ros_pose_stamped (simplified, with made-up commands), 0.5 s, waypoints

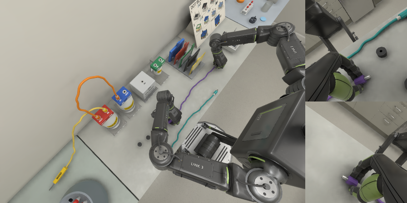R 403 -392 816, 11 -9 -99, -99 -2 -11, 13, tips 15 33 124, 24 61 125, 6 61 124, -10 40 62, -21 39 56. L 400 153 816, 6 9 -99, 100 2 7, 13, tips 14 -33 124, 24 -60 126, 6 -61 125, -10 -40 61, -21 -40 55. Base. Camera 356 352 1670, 24 -25 -94, -76 -65 -2
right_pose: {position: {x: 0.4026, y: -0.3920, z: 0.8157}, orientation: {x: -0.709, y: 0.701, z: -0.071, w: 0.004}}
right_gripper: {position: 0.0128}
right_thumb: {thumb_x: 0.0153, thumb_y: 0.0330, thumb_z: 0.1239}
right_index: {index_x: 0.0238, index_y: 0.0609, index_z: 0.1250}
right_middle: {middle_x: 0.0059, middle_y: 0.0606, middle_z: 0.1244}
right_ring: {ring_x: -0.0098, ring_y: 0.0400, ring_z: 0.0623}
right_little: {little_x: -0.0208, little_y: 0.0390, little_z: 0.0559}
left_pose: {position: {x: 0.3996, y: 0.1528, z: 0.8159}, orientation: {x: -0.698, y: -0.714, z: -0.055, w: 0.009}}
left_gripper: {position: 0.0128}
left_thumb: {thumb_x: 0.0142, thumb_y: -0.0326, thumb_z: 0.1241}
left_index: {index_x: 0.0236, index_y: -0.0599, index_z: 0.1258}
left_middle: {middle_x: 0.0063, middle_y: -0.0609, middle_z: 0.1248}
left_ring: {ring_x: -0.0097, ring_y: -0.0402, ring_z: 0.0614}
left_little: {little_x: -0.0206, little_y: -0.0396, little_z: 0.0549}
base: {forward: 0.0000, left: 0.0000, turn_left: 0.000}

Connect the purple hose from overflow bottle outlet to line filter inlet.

right_pose: {position: {x: 0.4000, y: -0.3776, z: 0.8632}, orientation: {x: -0.701, y: 0.707, z: -0.063, w: 0.072}}
right_gripper: {position: 0.0000}
right_thumb: {thumb_x: 0.0172, thumb_y: 0.0520, thumb_z: 0.1169}
right_index: {index_x: 0.0220, index_y: 0.0517, index_z: 0.1220}
right_middle: {middle_x: 0.0056, middle_y: 0.0517, middle_z: 0.1208}
right_ring: {ring_x: -0.0097, ring_y: 0.0410, ring_z: 0.0568}
right_little: {little_x: -0.0210, little_y: 0.0408, little_z: 0.0518}
left_pose: {position: {x: 0.3979, y: 0.1665, z: 0.8691}, orientation: {x: -0.695, y: -0.716, z: -0.046, w: -0.058}}
left_gripper: {position: 0.0000}
left_thumb: {thumb_x: 0.0172, thumb_y: -0.0517, thumb_z: 0.1180}
left_index: {index_x: 0.0214, index_y: -0.0478, index_z: 0.1217}
left_middle: {middle_x: 0.0057, middle_y: -0.0527, middle_z: 0.1214}
left_ring: {ring_x: -0.0096, ring_y: -0.0411, ring_z: 0.0568}
left_little: {little_x: -0.0210, little_y: -0.0404, little_z: 0.0518}
base: {forward: 0.0000, left: 0.0001, turn_left: 0.000}
